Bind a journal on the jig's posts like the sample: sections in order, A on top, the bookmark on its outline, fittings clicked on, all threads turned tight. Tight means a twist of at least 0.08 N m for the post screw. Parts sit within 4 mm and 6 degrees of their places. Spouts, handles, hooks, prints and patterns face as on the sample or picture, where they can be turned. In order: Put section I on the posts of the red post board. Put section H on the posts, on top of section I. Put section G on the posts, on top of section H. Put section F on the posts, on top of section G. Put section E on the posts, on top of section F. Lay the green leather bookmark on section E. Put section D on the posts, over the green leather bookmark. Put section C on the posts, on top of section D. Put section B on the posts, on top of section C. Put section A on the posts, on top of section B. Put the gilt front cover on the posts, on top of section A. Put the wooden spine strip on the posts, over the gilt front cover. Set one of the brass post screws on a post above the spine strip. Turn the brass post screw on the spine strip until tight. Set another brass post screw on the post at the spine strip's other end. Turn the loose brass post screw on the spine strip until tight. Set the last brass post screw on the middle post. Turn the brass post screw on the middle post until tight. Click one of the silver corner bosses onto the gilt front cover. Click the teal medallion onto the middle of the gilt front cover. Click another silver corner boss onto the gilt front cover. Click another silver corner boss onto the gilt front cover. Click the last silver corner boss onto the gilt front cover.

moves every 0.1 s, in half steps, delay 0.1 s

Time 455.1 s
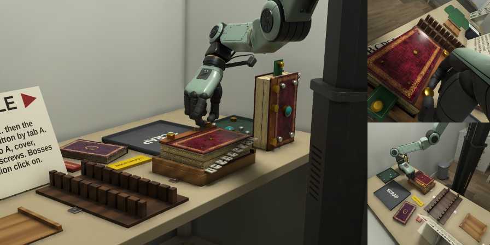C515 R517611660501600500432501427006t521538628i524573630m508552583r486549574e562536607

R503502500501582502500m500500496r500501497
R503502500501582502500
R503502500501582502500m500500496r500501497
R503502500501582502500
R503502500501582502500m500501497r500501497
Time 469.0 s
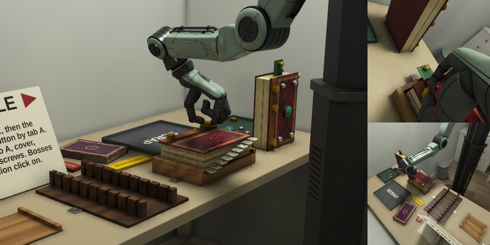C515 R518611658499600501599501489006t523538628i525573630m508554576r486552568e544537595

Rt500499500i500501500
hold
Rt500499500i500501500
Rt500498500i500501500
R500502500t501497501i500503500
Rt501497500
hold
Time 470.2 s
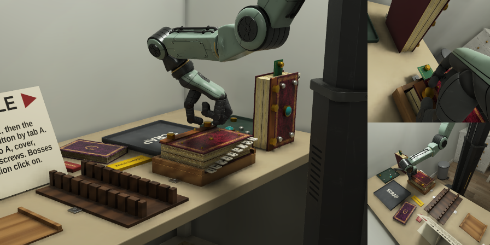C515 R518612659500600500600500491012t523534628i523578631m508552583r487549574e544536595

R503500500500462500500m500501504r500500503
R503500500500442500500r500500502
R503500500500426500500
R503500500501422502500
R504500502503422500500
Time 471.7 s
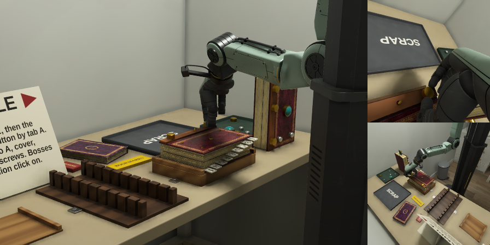C515 R519611660500600499488501599012t522534628i523578631m508552589r487548580e577551561

R500500500501450502500
R501500502500450500500
R500500503498450501500
R497500503498450501500
R498500501500448500500
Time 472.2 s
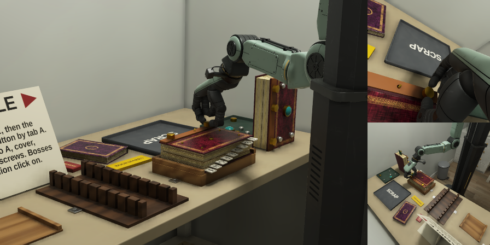C515 R518612660500600500443500582012t522534628i523578631m508552589r487548580e578551562

R500500500500446500500
R500500500500444500500
R498500501500440500500
R498500501500434500500
R498500501499428498500
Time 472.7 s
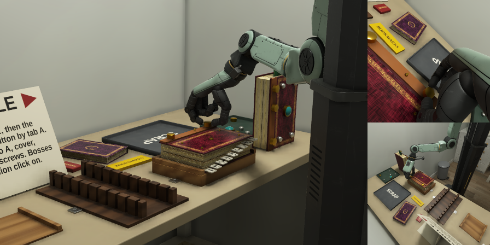C515 R518612660500600500409500542012t522534628i523578631m508552589r487548580e576550571

R498500501499426498500
R497500500497424500500
R499500498497422500500
R499500498499422498500
R499500498499422498500
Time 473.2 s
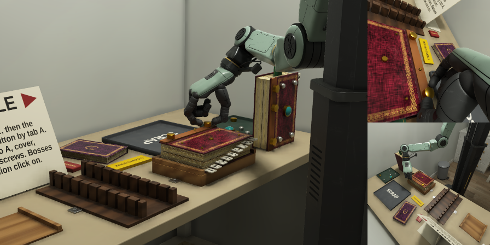C515 R517612660500600500404500472012t522534628i523578631m508552589r487548580e570544592

R497500497499422498500
R497500497500422497500
R500500497500424497500
R499498498499434498500
R499498498499448498500
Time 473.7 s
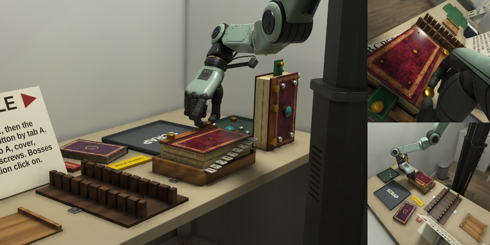C515 R517612660499600501448501415012t522534628i523578631m508552589r487548580e559533611

R500500497500464497500
R500500497500476497500
hold
hold
R500500500500500500500
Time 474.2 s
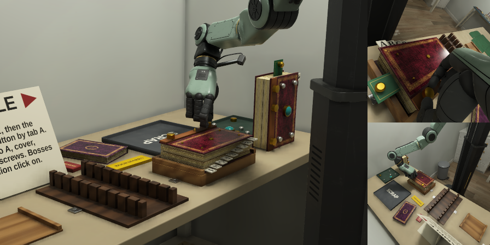C515 R517612659500600500477500403012t522534628i523578631m508552589r487548580e553527616

hold
Rt500501501i500498500
Rt500505501i501495500
R501500502t500505500i501495500
Rt500499500i501495500
R502500499500504500500t500499499i500498499
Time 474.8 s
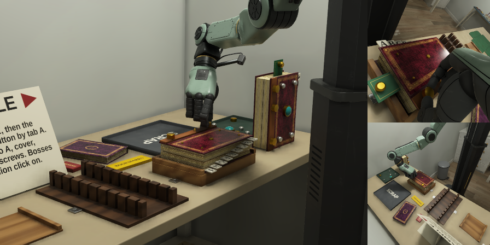C515 R517612660500600500477500403008t522537629i524575631m508552589r487548580e553527617

R502500499500510500500t501503498i501495497m500500498r500500498
R501500502500516500500t501508497i501493496m500500496r500500496
R500500503500528500500t501509496i501493496
R501500502500542500500t501509497i501492497m500500496r500500496
R501500502500560500500m500500496r500500497
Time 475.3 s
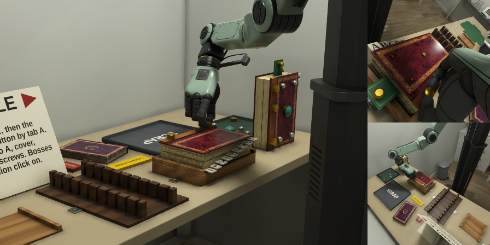C515 R517612660501600500460501408006t522537628i524573630m508552585r487548576e555529615

R501500502500574500500m500500496r500500497
R503500503501580502500m500500496r500501497
R503500503501582502500m500500496r500501497
R503502503501582502500
R504502502501582502500m500501497r500501497
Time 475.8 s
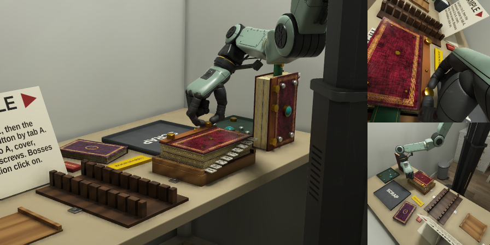C515 R517612660501600500406501465006t522538628i524573631m508553578r487550571e569543595

R503500500501582502500
R503502500501580502500
R503502500501576502500m500501499r500502499
R503502500501572502500
R503502500502566499500
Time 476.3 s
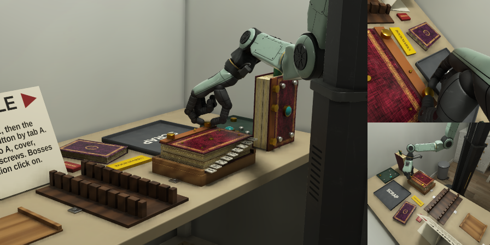C515 R518612661500600499407500537007t522538628i524573631m508554576r487552568e575550573

R502500499502560499500
R502500499503556500500
R502502499503554500500
R502502499500552500500
R502500499500550500500
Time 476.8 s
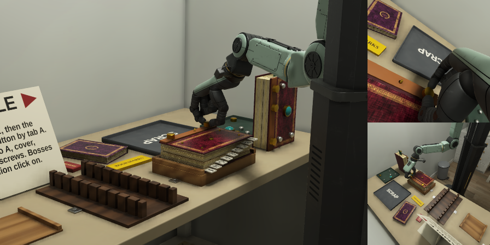C515 R518612660500600499440500580007t522538628i524573631m508554576r487552568e578551562

R502500499500550500500
R502502499500550500500
R502502499500548500500i502491495
R502500499500550500500
R500500500500552500500
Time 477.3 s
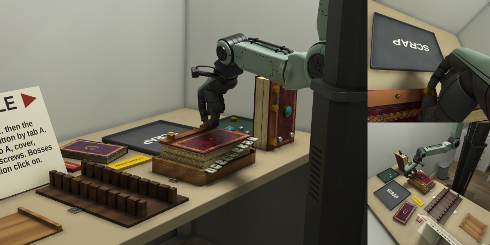C515 R519612660500600499483501599007t522538628i524573630m508554576r487552568e578551561

R499502498502554499500
R500502497502558499500
R500500497500562500500
R499502498498566501500
R499502498497572500500
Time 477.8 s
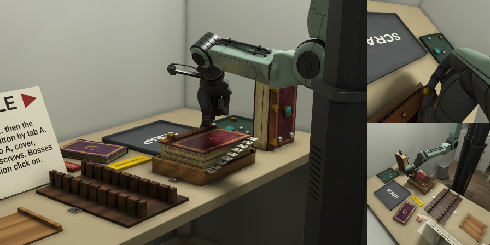C515 R519612660499600500533500594007t522537628i524572630m508554576r487552568e573551565

R499500498499578498500
R499502498499582498500
R497502500499582498500
R497500500497582500500
R497500500497582500500
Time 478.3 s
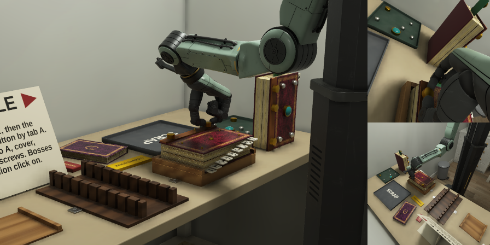C515 R519612659500600501589500546007t521537628i524572630m508554576r487552568e557546579

R497500500497570500500
R497500500497556500500
R498500501498540501500
R500500500498526501500
R500500500498514501500
